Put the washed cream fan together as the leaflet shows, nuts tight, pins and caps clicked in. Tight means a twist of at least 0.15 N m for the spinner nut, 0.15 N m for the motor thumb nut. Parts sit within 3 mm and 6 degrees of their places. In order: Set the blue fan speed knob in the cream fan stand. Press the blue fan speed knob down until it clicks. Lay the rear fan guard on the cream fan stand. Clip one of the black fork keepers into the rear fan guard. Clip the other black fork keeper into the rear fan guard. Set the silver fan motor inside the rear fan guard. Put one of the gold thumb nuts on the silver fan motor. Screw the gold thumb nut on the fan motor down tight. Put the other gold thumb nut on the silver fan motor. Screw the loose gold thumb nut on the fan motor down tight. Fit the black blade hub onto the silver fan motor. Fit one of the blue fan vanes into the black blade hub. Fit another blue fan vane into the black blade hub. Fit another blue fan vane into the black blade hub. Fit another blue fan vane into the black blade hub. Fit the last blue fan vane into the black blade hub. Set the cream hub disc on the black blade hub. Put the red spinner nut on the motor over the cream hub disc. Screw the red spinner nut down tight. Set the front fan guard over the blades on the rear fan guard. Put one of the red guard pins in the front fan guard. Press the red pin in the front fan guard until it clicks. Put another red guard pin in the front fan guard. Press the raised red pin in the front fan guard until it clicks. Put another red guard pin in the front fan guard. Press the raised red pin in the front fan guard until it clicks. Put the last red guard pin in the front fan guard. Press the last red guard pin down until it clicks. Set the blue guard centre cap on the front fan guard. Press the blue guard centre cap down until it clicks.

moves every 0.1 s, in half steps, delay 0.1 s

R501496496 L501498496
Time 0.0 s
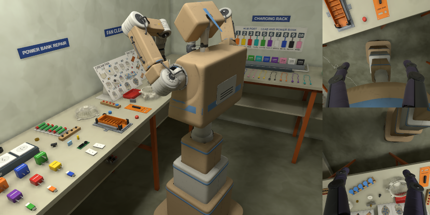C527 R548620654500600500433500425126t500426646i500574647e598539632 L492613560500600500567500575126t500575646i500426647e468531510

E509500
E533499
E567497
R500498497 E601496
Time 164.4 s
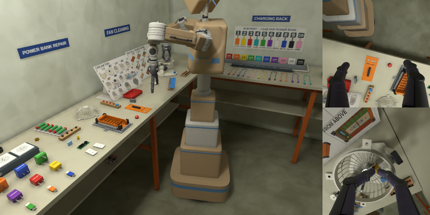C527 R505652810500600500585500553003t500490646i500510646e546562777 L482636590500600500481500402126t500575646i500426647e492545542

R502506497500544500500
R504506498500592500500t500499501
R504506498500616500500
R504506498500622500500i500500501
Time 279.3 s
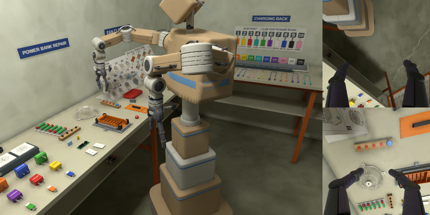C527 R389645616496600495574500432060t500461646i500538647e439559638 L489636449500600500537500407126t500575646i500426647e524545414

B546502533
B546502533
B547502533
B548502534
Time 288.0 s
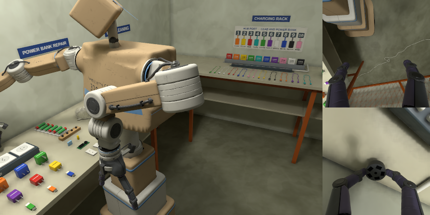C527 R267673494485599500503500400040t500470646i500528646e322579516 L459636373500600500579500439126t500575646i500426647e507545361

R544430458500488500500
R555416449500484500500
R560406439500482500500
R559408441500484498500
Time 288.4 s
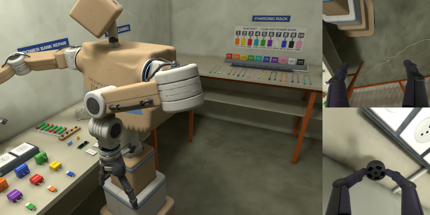C527 R275661486484599498512500401040t500470646i500528646e321570522 L459636373500600500579500439126t500575646i500426647e507545361

R558406439500484498500e499456484
R555410443500484498500e501446476
R547430455500486498500e503446474
R536446466500490498500e503460474
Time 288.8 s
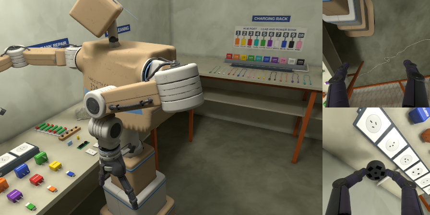C527 R286643473484599496523500403040t500470646i500528646e321560521 L459636373500600500579500439126t500575646i500426647e507545361

R521468481e501480478
R510486495e501490488
Re500496492
hold
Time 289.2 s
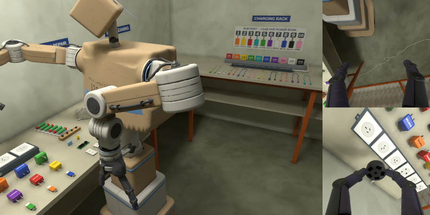C527 R290636469485599495527500404040t500470646i500528646e322555519 L459636373500600500579500439126t500575646i500426647e507545361

R502496500
hold
B497500498
B490500493
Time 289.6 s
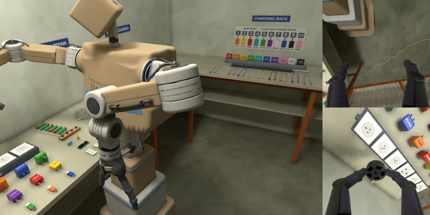C527 R290636469485599495527499404040t500470646i500528646e322555519 L459636373500600500579500439126t500575646i500426647e507545361

B483499487
B475499482
B468499477
B461499472
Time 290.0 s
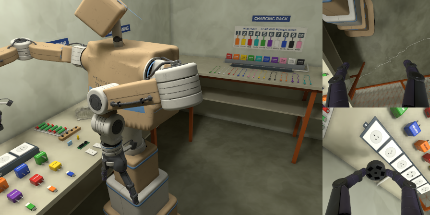C527 R294636479485599496524499403040t500470646i500528646e327555529 L460636378500600500577500436126t500575646i500426647e507545364

B455499467
B450499463
B443499458
B438499455
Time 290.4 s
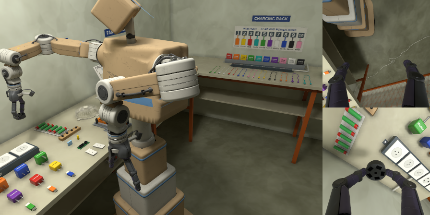C527 R308636512485599497514499401040t500470646i500528646e343555554 L462636394500600500570500428126t500575646i500426647e508545374

B433500452
B430500450
B428500448
B426500446
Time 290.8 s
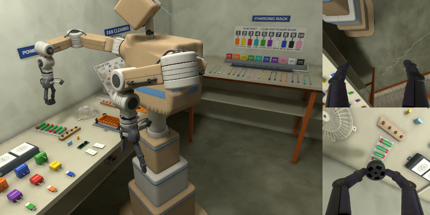C527 R332636554484599499500499400040t500470646i500528646e372555590 L468636416500600500559500419126t500575646i500426647e510545388

B425500445
B424500444
B423500444
B426500447
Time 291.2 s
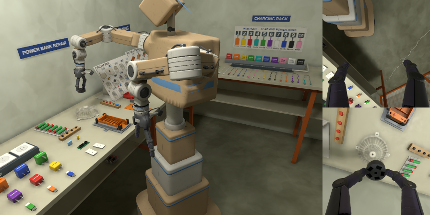C527 R360636592485599502486499401040t500470646i500528646e410555625 L476636436500600500547500412126t500575646i500426647e515545404

B427500447
B430500449
B432500450
B436499454
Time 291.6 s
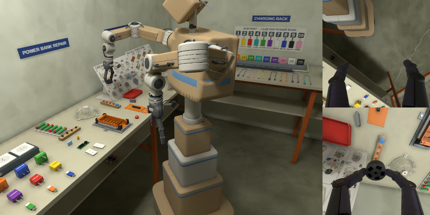C527 R403636632485599504469499405040t500470646i500528646e452555653 L490636458500600500531500405126t500575646i500426647e522546419

B441499457
B446499461
B452500465
B456500468
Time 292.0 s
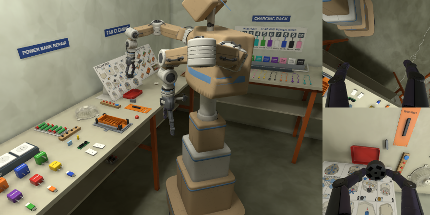C527 R437636656486599506458499409040t500470646i500528646e490555671 L503636473500600500520500402126t500575646i500426647e529545431

B464499474
B471499479
B478499484
B485500489
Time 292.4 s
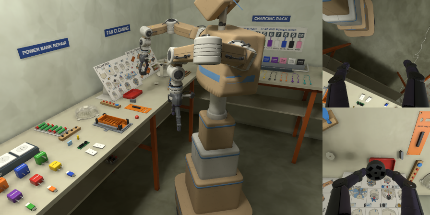C527 R459636667486599507451499413040t500470646i500528646e515555680 L511636480500600500512500401126t500575646i500426647e535546437

B492500494
B499497496
B503489492
B506478485
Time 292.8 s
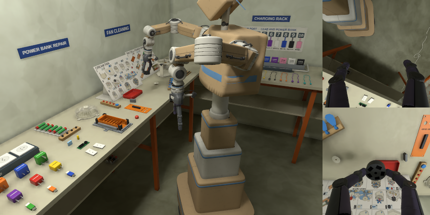C527 R464636670486599507450499414040t500470646i500528646e521555682 L512636482500600500511500401126t500575646i500426647e536546439

R504500507500500500500 B508468478
B511458471
B512450465
B513442460
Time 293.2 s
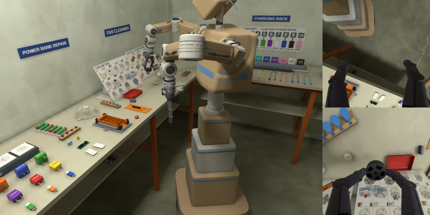C527 R467636693487599509443500417040t500470646i500528646e525555698 L502636502500600500503500400126t500575646i500426647e525545454

B514438457
B515433453
B515430450
B515431451
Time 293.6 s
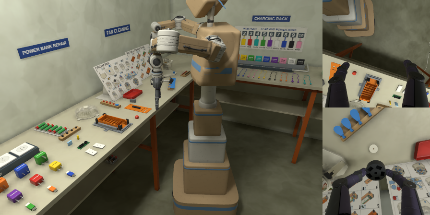C527 R477636732488599510434500425040t500470646i500528646e535555729 L487636538500600500491500400126t500575646i500426647e504545487

B515431451
B514436455
B513439457
B512447463
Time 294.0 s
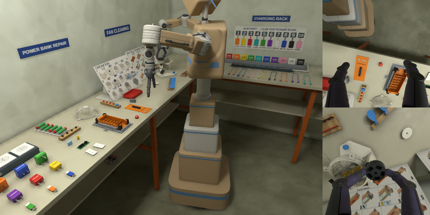C527 R493636773489599512424499435040t500470646i500528646e550555762 L477636580500600500477500403126t500575646i500426647e487545526

B511454467
B509463474
B506473481
B504483488
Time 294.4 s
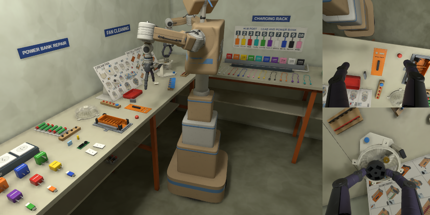C527 R506636797491599512419500442040t500470646i500528646e563555783 L473636606500600500469500405126t500575646i500426647e478546554

hold
hold
hold
hold
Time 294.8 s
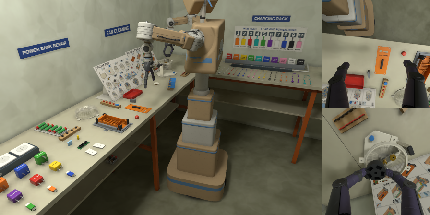C527 R509636800491599513418500443040t500470646i500528646e567554787 L473636610500600500467500406126t500575646i500426647e476546560

hold
hold
hold
hold
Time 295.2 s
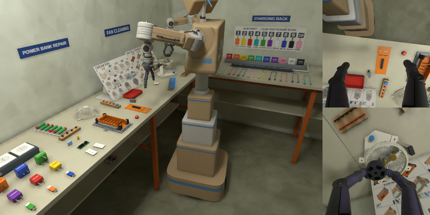C527 R509636801491599513418500443040t500470646i500528646e567555787 L473636610500600500467500406126t500575646i500426647e476545561

R486490497500486500500
R470486501500472500500e471480486
R449496503500454500500
R438508505502442501500
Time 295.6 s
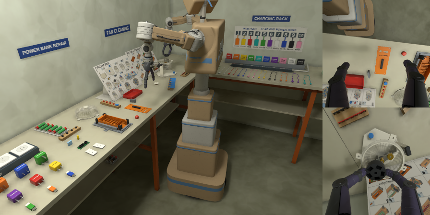C527 R504635801489599511426500433040t500470646i500528646e564553786 L473636610500600500467500406126t500575646i500426647e476545561

R441514502502446501500
R454510501502458501500
R477504499502476501500
hold
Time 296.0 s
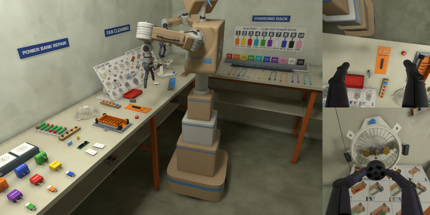C527 R493638802486599507454500411040t500470646i500528646e553553781 L472636610500600500467500406126t500575646i500426647e476545561

R503496499
hold
hold
hold
hold
